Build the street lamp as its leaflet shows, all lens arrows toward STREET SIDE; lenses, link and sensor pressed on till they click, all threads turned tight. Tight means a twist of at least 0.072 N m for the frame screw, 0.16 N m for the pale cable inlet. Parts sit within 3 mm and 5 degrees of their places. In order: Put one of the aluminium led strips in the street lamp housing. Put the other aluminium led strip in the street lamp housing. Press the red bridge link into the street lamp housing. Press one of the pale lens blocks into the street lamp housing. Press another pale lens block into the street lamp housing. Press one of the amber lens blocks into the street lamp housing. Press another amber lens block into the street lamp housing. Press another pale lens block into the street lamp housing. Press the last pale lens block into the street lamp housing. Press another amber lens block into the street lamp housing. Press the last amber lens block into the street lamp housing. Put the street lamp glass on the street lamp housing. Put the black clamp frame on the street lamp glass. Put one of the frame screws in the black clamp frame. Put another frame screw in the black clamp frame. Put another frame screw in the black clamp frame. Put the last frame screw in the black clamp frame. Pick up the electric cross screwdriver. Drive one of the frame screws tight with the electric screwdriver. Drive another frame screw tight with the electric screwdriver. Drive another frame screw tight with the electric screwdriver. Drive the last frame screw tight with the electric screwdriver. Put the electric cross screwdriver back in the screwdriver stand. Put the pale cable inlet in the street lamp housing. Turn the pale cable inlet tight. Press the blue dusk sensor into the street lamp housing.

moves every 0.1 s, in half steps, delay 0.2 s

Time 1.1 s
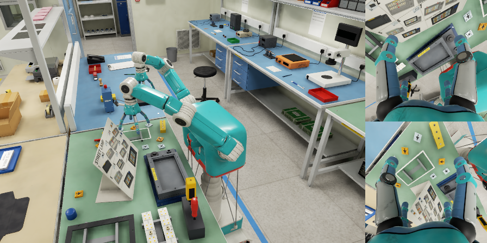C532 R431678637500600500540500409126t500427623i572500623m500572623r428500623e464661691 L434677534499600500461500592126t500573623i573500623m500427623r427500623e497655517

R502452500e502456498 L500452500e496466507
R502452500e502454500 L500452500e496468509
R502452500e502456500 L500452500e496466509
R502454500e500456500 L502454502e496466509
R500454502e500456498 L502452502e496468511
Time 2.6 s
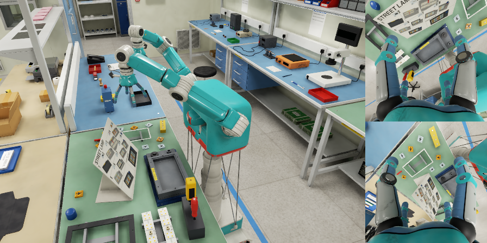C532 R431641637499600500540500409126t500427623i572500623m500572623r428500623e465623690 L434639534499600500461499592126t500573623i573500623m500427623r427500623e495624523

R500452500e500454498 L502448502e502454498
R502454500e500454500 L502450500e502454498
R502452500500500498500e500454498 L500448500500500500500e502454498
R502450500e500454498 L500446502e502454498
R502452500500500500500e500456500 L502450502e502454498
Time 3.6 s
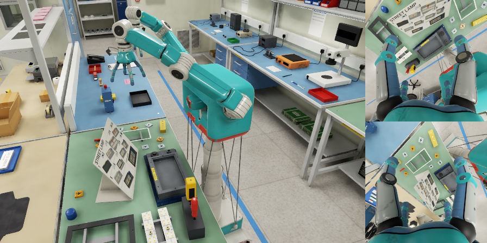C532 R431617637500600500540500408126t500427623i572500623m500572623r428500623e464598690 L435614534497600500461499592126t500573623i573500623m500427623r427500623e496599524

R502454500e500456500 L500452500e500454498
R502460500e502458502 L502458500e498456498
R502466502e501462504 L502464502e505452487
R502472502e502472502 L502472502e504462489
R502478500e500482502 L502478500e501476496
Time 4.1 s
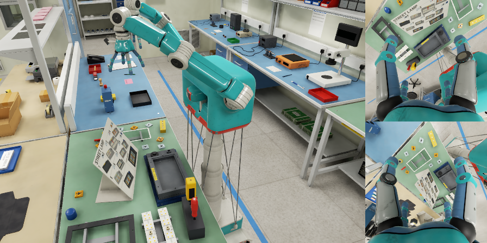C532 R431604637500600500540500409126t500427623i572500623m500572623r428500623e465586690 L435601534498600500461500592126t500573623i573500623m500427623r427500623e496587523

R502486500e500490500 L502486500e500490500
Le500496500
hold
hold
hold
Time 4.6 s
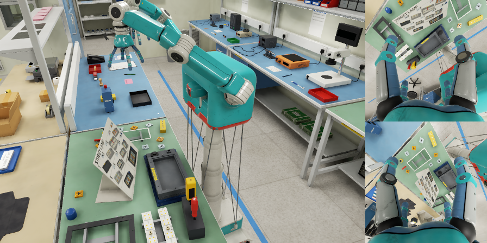C532 R431600637500600500540500408126t500427623i572500623m500572623r428500623e465581691 L434597534498600499461500592126t500573623i573500623m500427623r427500623e496581522

E493512
E477538
E458570
E444593
E441598
E451581
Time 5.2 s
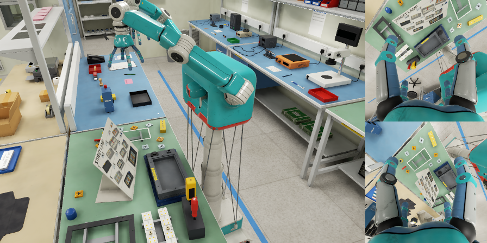C532 R431600637500600500540500409126t500427623i572500623m500572623r428500623e465581691 L435597534498600500461500592126t500573623i573500623m500427623r427500623e496581522

E470550
hold
hold
hold
hold
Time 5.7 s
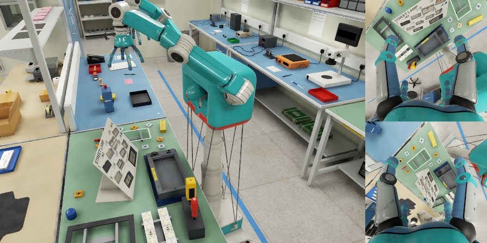C532 R431600637500600500540500409126t500427623i572500623m500572623r428500623e465581691 L435597534498600499461500592126t500573623i573500623m500427623r427500623e496581522

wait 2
E503500
E521500
E550500
E584500
E614500
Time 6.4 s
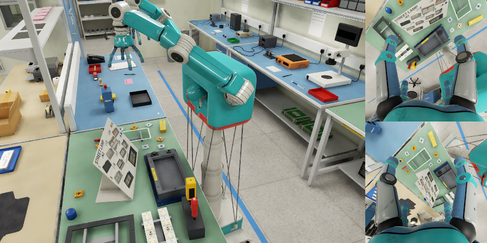C532 R431600637500600500540500409126t500427623i572500623m500572623r428500623e465581691 L435597534498600500461500592126t500573623i573500623m500427623r427500623e496581522

E634500
E642500
E635500
E615500
E585500
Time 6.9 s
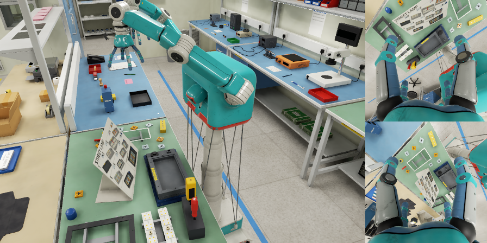C532 R431600637500600500540500409126t500427623i572500623m500572623r428500623e465581691 L435597534498600500461500592126t500573623i573500623m500427623r427500623e496581522

hold
hold
hold
hold
hold
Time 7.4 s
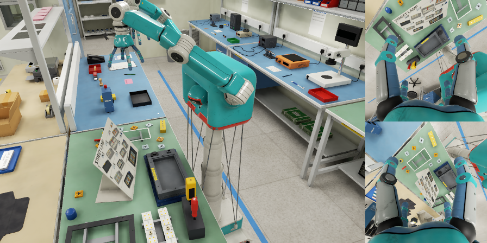C532 R431600637500600500540500409126t500427623i572500623m500572623r428500623e465581691 L435597534498600500461500592126t500573623i573500623m500427623r427500623e496581522

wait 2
E496500
E476500
E446500
E416500
E401500
E407500
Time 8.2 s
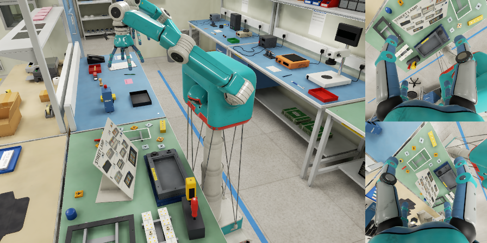C532 R431600637500600500540500409126t500427623i572500623m500572623r428500623e465581691 L435597534498600500461500592126t500573623i573500623m500427623r427500623e496581522

E434500
hold
hold
hold
hold
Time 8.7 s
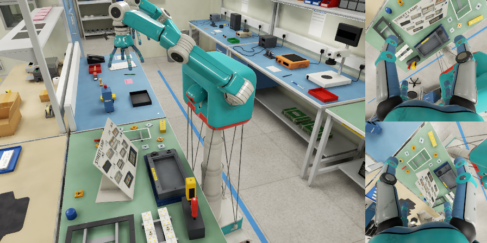C532 R431600637500600500540500409126t500427623i572500623m500572623r428500623e465581691 L435597534498600500461500592126t500573623i573500623m500427623r427500623e496581522

hold
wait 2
R502502501 L502502501e501504498
R502514501e500516500 L502512501e501516498
R502528501e500532500 L502526501e498530499
R502540501e499542502 L502540501e503534488
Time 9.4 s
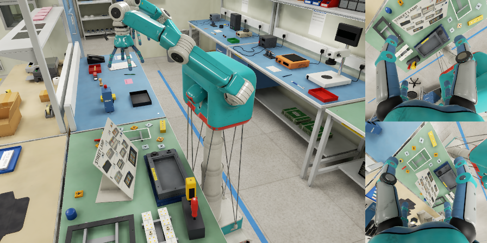C532 R431601637500600500540500409126t500427623i572500623m500572623r428500623e465582691 L435598534498600499461500592126t500573623i573500623m500427623r427500623e497581522

R502550501e500548504 L502552501e509528473
R502548501e500546504 L503550499e507530479
R502542501e499544502 L503540499e503538493
R502538501e500542500 L501536503e500540500
R502538501e500540500 L501538503e499540497
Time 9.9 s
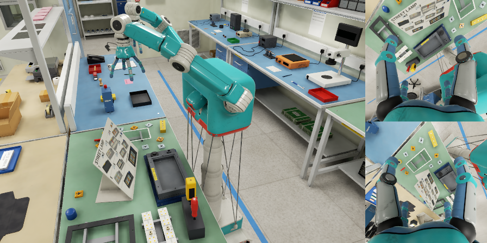C532 R431613637500600500540500409126t500427623i572500623m500572623r428500623e465592691 L435610534498600499461500592126t500573623i573500623m500427623r427500623e498589518

R502536501e500540500 L502538501e499540497
R502534501e500540500 L503536499e498542499
R502536501e500540500 L503536499e498542499
R502538501e500540500 L502536501e498542499
R502538501e500540500 L502536501e499542497
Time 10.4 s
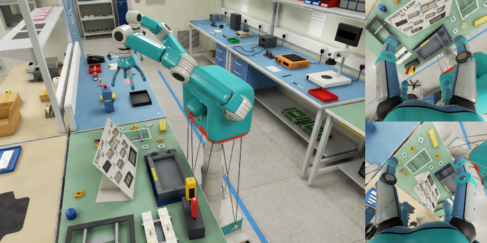C532 R431624637500600500540500408126t500427623i572500623m500572623r428500623e464603691 L435621534498600499461500592126t500573623i573500623m500427623r427500623e497600518

R502532501e501538498 L502532501e497546507
R502520501e500532496 L502520501e493546521
Le496526515
hold
R504498500
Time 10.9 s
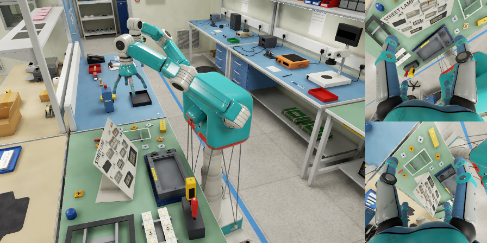C532 R431632637500600500540500408126t500427623i572500623m500572623r428500623e465613691 L435629534498600500461500592126t500573623i573500623m500427623r427500623e496612520

hold
hold
hold
Li505500498r495500498
Li512500494r488500494
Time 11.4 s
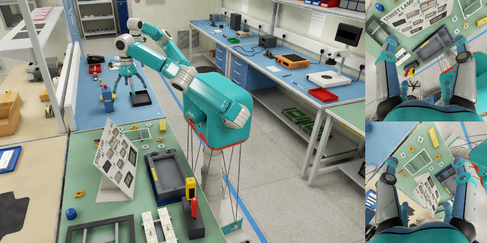C532 R431632637500600500540500408126t500427623i572500623m500572623r428500623e465613691 L434629534498600500461500592126t500573623i573500623m500427623r427500623e496612520

Li516500491r484500491
Li514500492r486500492
Li511500492r489500492
Li509500492r491500492
Li505500496r495500496
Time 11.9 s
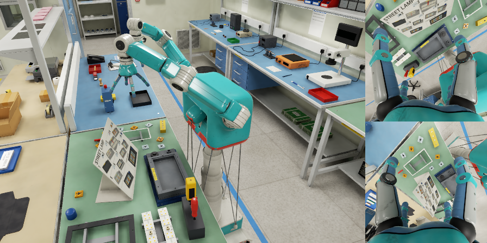C532 R431632637500600500540500408126t500427623i572500623m500572623r428500623e465614691 L435629534498600499461500592126t500573623i589500615m500427623r411500615e496612520

Li503500497r497500497
L502502496500498500500t500494500i504500496m500506500r496500496
L505518483500492500500t500488500m500512500
L507534468500486500500t500488500m500512500
L511546455500482500500t500490500m500511500
L515564441500476500500t500493500m500511500
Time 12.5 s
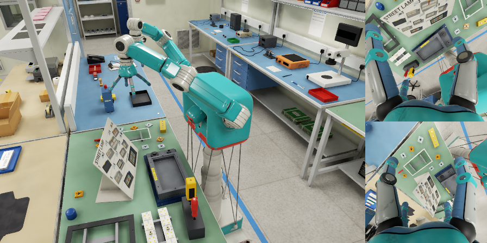C532 R431632637500600500540500409126t500427623i572500623m500572623r428500623e465614691 L435631533498600499459500591121t500567624i595500610m500433624r405500610e498611515

L518580427500470500500t500495500m500511500
L521586420500466500500t500495500m500511500
L521586420501466498500t500495500m500511500e532510420
L521586422501466498500t500493500m500511500e529512432
L521586422500466500500t500492500m500512500
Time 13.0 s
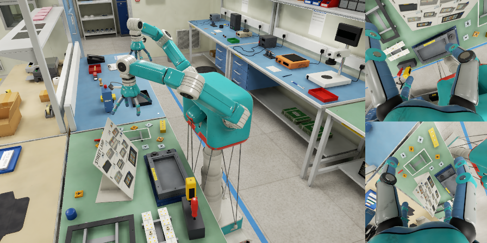C532 R431632637500600500540500409126t500427623i572500623m500572623r428500623e464614691 L438649516498600499438500578092t500555624i596500608m500450623r404500608e505609490

L521584420500466500500t500492500m500512500
L521584420500468500500t500492500m500512500
L521586422500468500500t500492500m500513500
L521586422500466500500t500488500m500513500
L521584422500466500500t500488500m500513500e517528461
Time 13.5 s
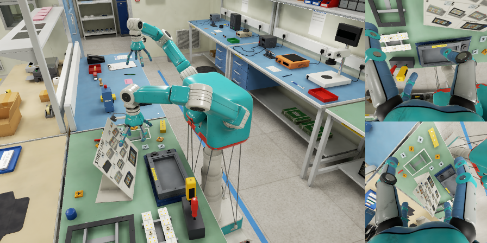C532 R431632637500600500540500409126t500427623i572500623m500572623r428500623e464614691 L443673494499600499417500555065t500544624i596500608m500466624r404500608e512614473

L521584420500466500500t500487499m500506499e515528465
L521586420500466500500t500487499m500506499
L521586422500466500500t500487500
L521586422500466500500t500495498i499500501m500511496r501500501
L520584419500468500500t500499500i501500500m500501500r499500500
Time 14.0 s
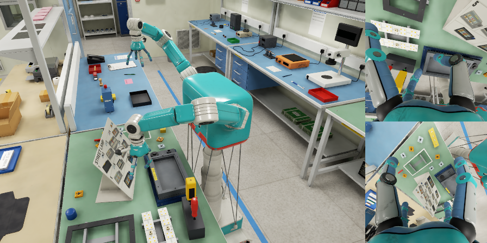C532 R431632637500600500540500409126t500427623i572500623m500572623r428500623e464614691 L448694475500600499404500529035t500528623i596500608m500480623r404500608e516622462

L520584419500468500500t500495498i500500501m500505498r500500501
L521584422500466500500t500484493i497500503m500517490r503500503
L521584422499466502500t500497501i499500500m500498502r501500500e504562471
L520584424499468502500t500496498i499500501m500507497r501500501
L520586428500468500500t500507504i503500497m500489506r497500497
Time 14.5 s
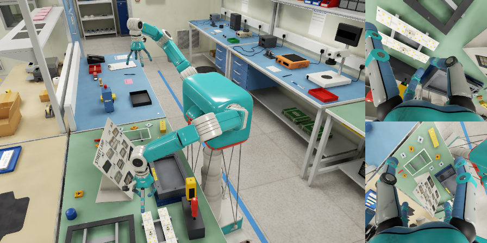C532 R431632637500600500540500409126t500427623i572500623m500572623r428500623e465614691 L453720451500600500400500495013t500515621i596500609m500489620r404500609e518635454

L514580443498474499500m500492503
L508568471
L504550491499496502500
L503524499i502500498r498500498
hold
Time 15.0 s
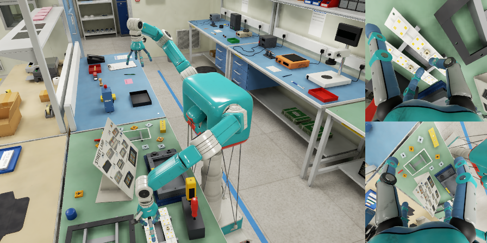C532 R431632637500600500540500409126t500427623i572500623m500572623r428500623e465614691 L457743435501600500404501472018t500517623i594500610m500485623r406500610e516652450

hold
hold
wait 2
L502494501i502500498r498500498
hold
hold
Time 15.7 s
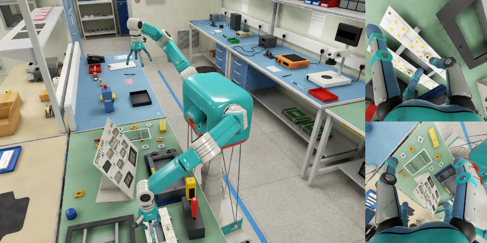C532 R431632637500600500540500409126t500427623i572500623m500572623r428500623e465614691 L457746435500600500404500471021t500517623i594500611m500483623r406500611e516654450

hold
L499520502i502500498r498500498
L499544502500502500500
L499548502
L500536500i502500498r498500498
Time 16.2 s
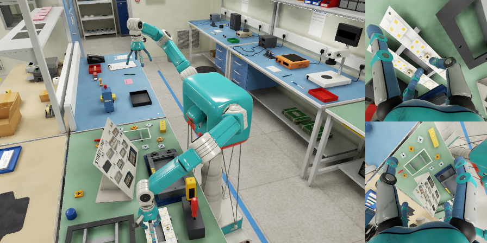C532 R431632637500600500540500409126t500427623i572500623m500572623r428500623e465614691 L457747435500600500404500471021t500517623i593500612m500483623r407500612e516655450

L502518501r496500496
Li502500498
L500496500i502500498
hold
Li503500497
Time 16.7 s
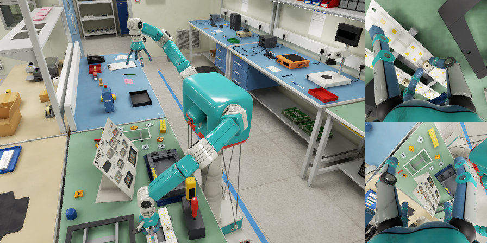C532 R431632637500600500540500409126t500427623i572500623m500572623r428500623e465614691 L456756435500600500404500472021t500517623i591500613m500483623r408500612e514661451

L502498501
hold
L502500501
Lt500496500i507500494m500504500
hold
Lt500496500i506500495m500505500
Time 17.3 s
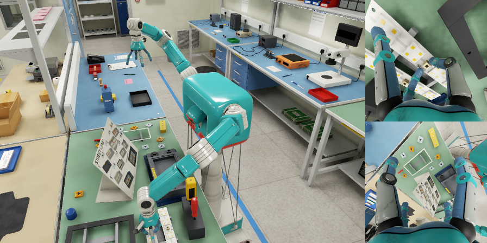C532 R431632637500600500540500408126t500427623i572500623m500572623r428500623e465614691 L456756435500600500404500472021t500517623i590500614m500483623r408500612e513661451

Lt500495500m500505500
Lm500505500
Lt500499500m500502500
L502498501t500497498m500506497r497500497
Lt500495496i497500503m500509494r499500500
L502500501i494500505m500509495r502500501
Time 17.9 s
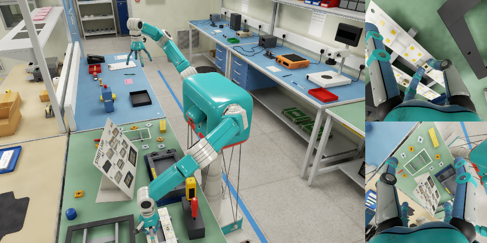C532 R431632637500600500540500408126t500427623i572500623m500572623r428500623e465614691 L456756435500600500404500472011t500512624i596500609m500488624r408500612e513661451

Lt500493497i493500505m500509496r503500502
Li494500504r505500504
Li495500504r506500504
L502500501i494500504
hold
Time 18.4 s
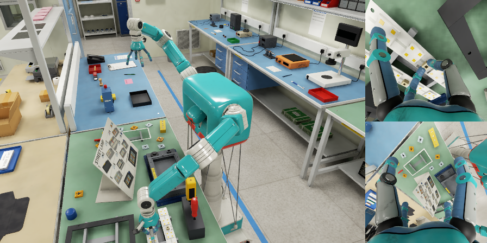C532 R431632637500600500540500409126t500427623i572500623m500572623r428500623e465614691 L456756435500600500404500472010t500512623i589500614m500489623r411500615e513661451

Li497500502r503500502
L502498501i497500502r504500502
hold
hold
Li499500500r502500501
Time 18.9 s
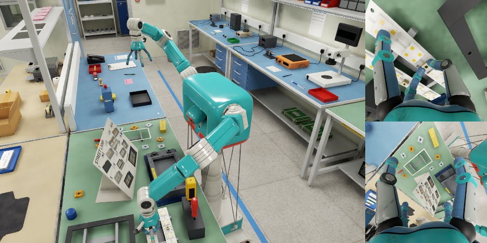C532 R431632637500600500540500409126t500427623i572500623m500572623r428500623e465614691 L456756435500600500404500472010t500512623i583500618m500489623r418500619e513661451

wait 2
L502494501i498500501
L502490501
L500484500
L498476504
L495468522
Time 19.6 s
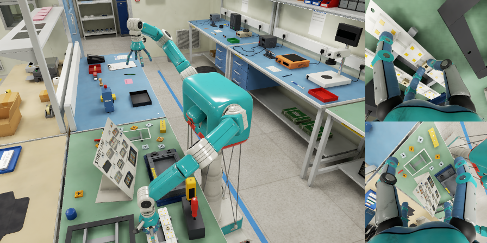C532 R431632637500600500540500409126t500427623i572500623m500572623r428500623e465614691 L456755435500600500404500472010t500512623i580500620m500488624r421500620e514661451

L491464546500502500500
L483470580501506498500
L476478605501508498500
L473482617500508500500
L473482617500508500500
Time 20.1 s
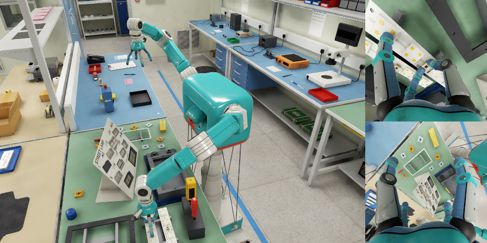C532 R431632637500600500540500409126t500427623i572500623m500572623r428500623e464614691 L453749447501600500403501475010t500511623i579500620m500488624r421500620e513654452

L475482618500508500500
L475484620500506500500e453476554
L473484619500506500500
L473482619500508500500
L475482618502508501500
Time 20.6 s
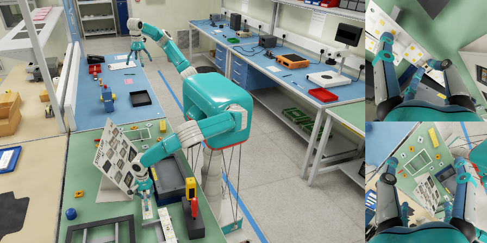C532 R431632637500600500540500408126t500427623i572500623m500572623r428500623e464614691 L446745479500600500402500481010t500511623i579500620m500488624r421500620e502647463

L475484618502508501500
L473482617500508500500
L473482617500508500500
L474482615500506500500
L477484608502506501500
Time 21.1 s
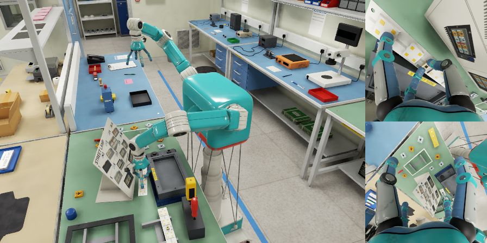C532 R431632637500600500540500409126t500427623i572500623m500572623r428500623e464614691 L439741511501600500401501489010t500511623i579500620m500488624r421500620e490645480

L482488588502506501500
L486490562m500510495
L495492533500502500500
L500496511
hold
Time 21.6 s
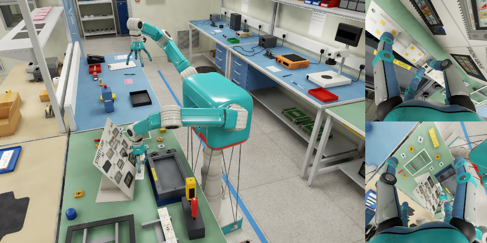C532 R431632637500600500540500409126t500427623i572500623m500572623r428500623e464614691 L434739533501600500400501493010t500511623i579500620m500488624r421500620e483647496

hold
B499500501
B492500510
L502496501 B480500527
R510494502 L506494501 B468499545
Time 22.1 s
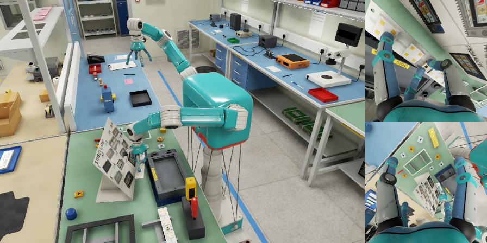C532 R431632637500600500541500409126t500427623i572500623m500572623r428500623e465614691 L434739534501600500400501493010t500512623i579500620m500488624r421500620e483647497

R512494503 L510492502 B460500556
R506496501 L506494501 B459501559
B463503559
B473503553
B487504539
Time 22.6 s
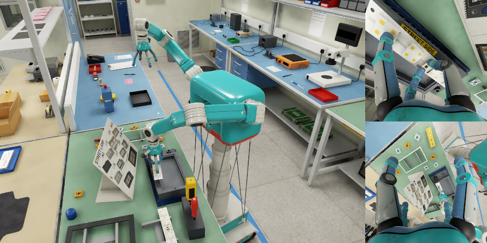C532 R440632632500600500551500414126t500427623i572500623m500572623r428500623e466614689 L455738530500600500402500481010t500512623i579500620m500488624r421500620e508647500

hold
hold
R498498506 L498498503
L504494508
hold
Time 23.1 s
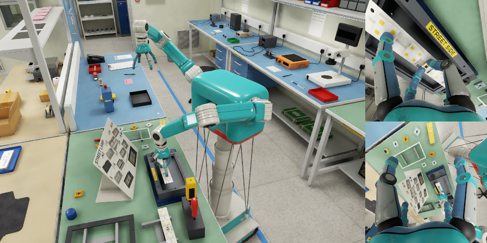C532 R441633624500600500559500419126t500427623i572500623m500572623r428500623e463614684 L466739524501600501404501472010t500512623i579500620m500488624r421500620e523647500

R501498498
hold
hold
hold
L502506501 B500500500
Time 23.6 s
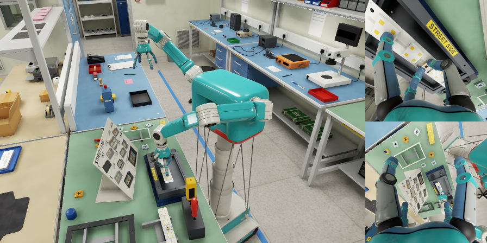C532 R441632625500600500559500419126t500427623i572500623m500572623r428500623e463614684 L467739525501600500404501472010t500512623i579500620m500488624r421500620e523647500

L498518499499500502500
L500524500
L500522500
L500514500
L502502501
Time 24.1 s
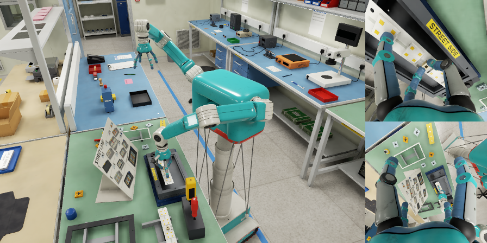C532 R442632625500600500559500420126t500427623i572500623m500572623r428500623e463614685 L467743525500600500404500472010t500512623i579500620m500488624r421500620e523650501

hold
hold
L498508499
L496522499
L496526499
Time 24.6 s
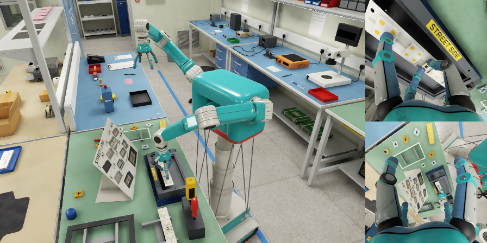C532 R442632625500600500559500420126t500427623i572500623m500572623r428500623e463614684 L467744525500600500404500472010t500512623i579500620m500488624r421500620e522651501

L498520499
L500510500
hold
L500498500
hold
